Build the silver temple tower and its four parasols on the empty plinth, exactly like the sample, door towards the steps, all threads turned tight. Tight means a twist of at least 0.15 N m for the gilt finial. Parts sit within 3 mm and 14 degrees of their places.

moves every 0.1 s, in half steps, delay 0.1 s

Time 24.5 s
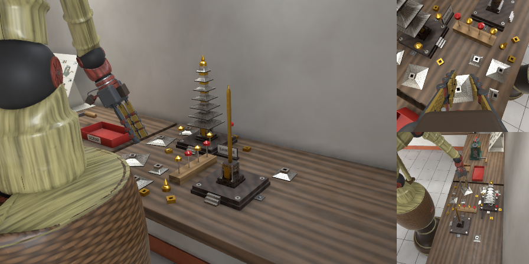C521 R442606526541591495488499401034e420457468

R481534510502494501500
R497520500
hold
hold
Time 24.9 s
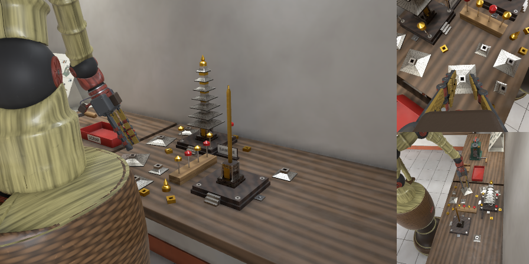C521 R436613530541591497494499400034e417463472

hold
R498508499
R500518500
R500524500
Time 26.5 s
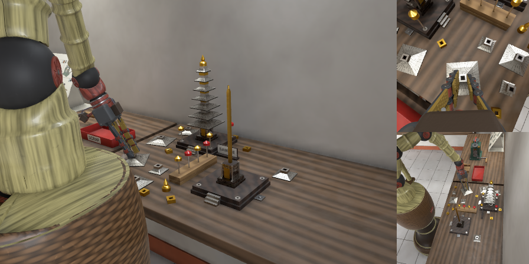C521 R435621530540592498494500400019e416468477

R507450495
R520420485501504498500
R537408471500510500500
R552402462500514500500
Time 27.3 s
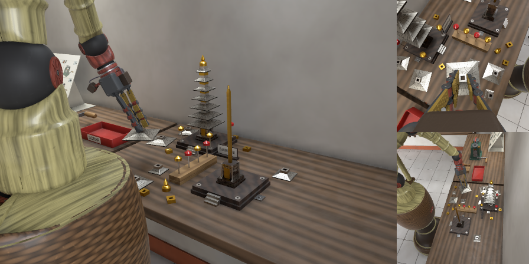C521 R449593521539592494483501401019e425448459

R562406455498516499500
R564406454497516497500
R564406457498516499500
R564406457498516499500
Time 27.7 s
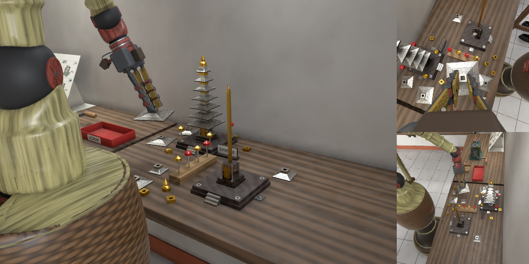C521 R462574513538592490472501404019e430437444

R564404457498516499500
R564404454498516499500
R564406454497516500500
R562406455498516499500
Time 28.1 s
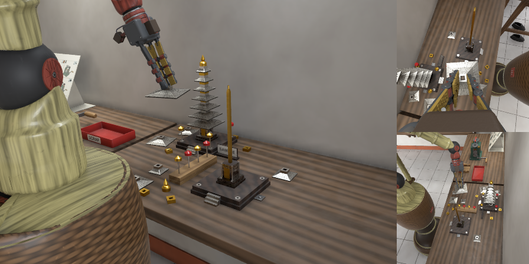C521 R475555504537592486462501407019e433430430

R564406457498516499500
R569410453498516499500
R575418450498514499500
R582432443497514497500
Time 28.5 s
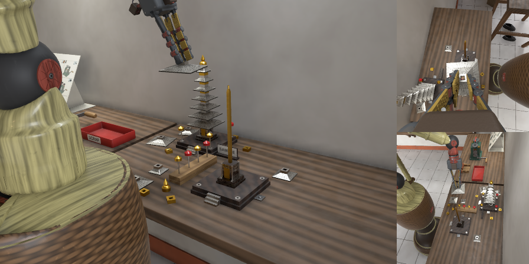C521 R488537495535592482452501412019e434425419

R586446439497514497500
R588466440498514499500
R581478445498512499500
R562490455498508499500
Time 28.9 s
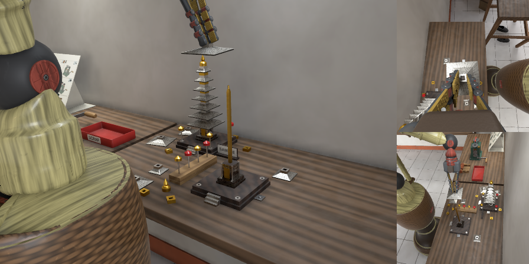C521 R507526483532592478443500418019e436423413

R543496470500504497500
R521498484500502497500
hold
hold
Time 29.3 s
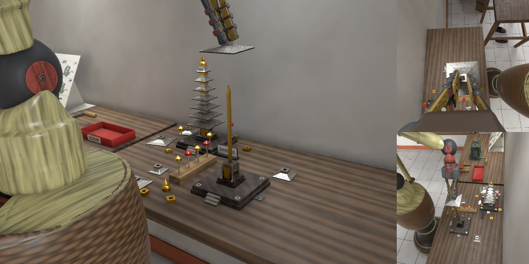C521 R515525478532592477440500420019e437423413

R500498497
hold
hold
hold
R501498496
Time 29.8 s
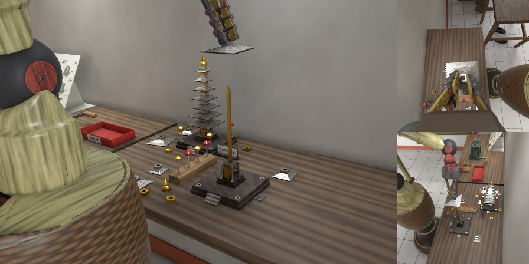C521 R515525478532592477440500420019e437423413

hold
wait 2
R500516497
R500536497500502500500
R500556497
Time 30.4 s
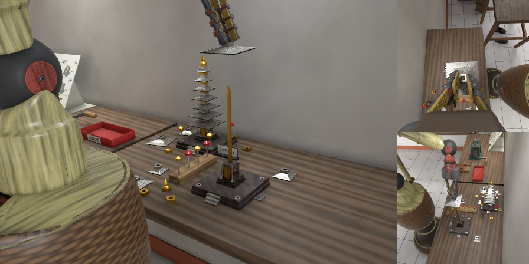C521 R515527478532592477440501420019e437423413

R501560498500502500500
R500564497
R500562497501502498500
R500554497
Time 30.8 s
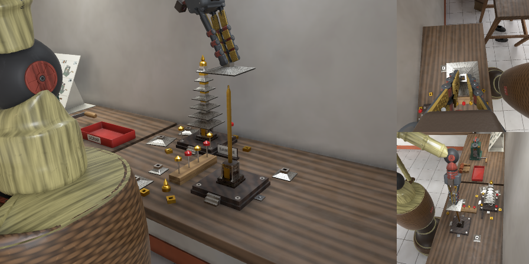C521 R515540478532592475439500421019e441426418

R500540497
R500530497502500501500
R500528497
R500536497
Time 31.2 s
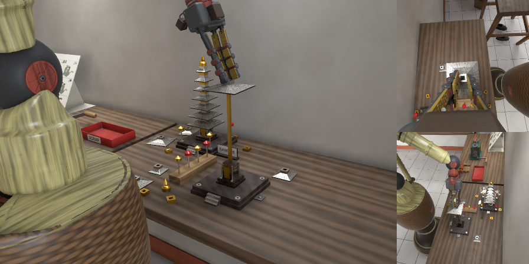C521 R515550478532592475438500421019e443428422

R501550496e522512531
R501572496e528520541
R503588497e533530548
R501600496e538540554
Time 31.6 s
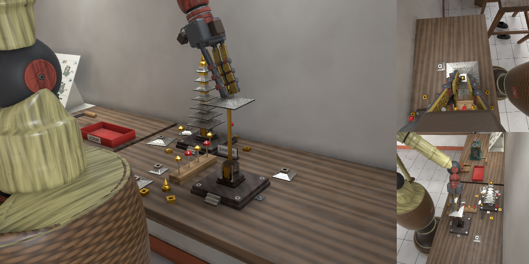C521 R515563478531592475438500421019e449432430

R501598496e538540554
R501598496
R501598496
R500590497
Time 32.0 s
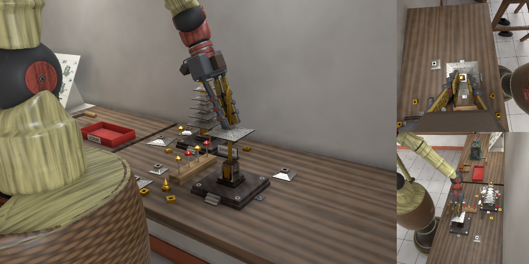C521 R515584478531592475438500421019e456441441

R500578497
R500556497
R501534496501500498513
R501514496
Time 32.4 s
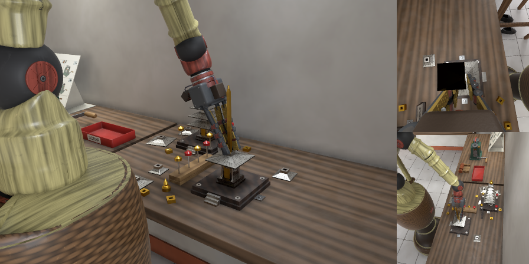C521 R515599478531592475438500421019e460447446

R501504496
hold
R501500498
hold
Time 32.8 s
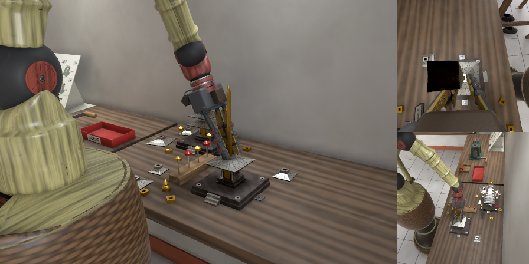C521 R515601478532592476438501421030e461449447

hold
hold
hold
R485490509
